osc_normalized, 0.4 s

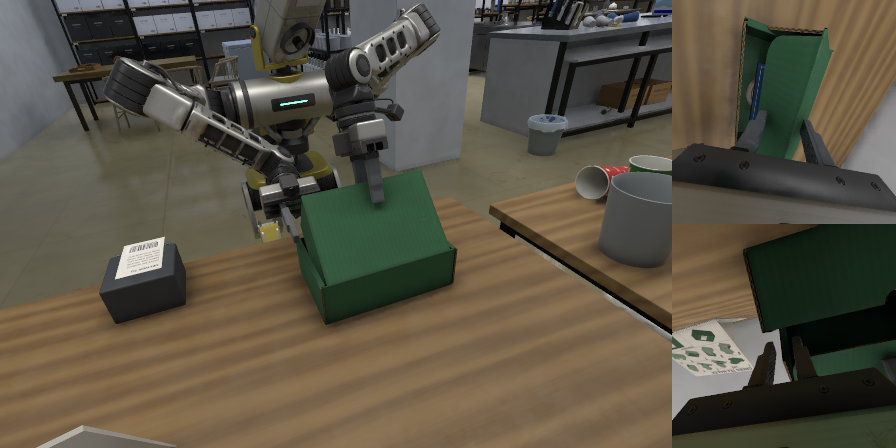R 533 -108 107, 95 -1 -31, 1 100 1, 24. L 555 14 163, 36 0 -93, 93 0 36, 48. Base. Camera 1077 -221 448, -82 26 -51, 35 94 -8

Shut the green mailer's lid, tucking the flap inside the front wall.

[-0.248, -0.102, 0.133, -0.147, 0.083, 0.116, 0.56, 0.000, 0.001, -0.005, 0.000, 0.000, 0.000, 0.14, 0.000, 0.000, 0.000]
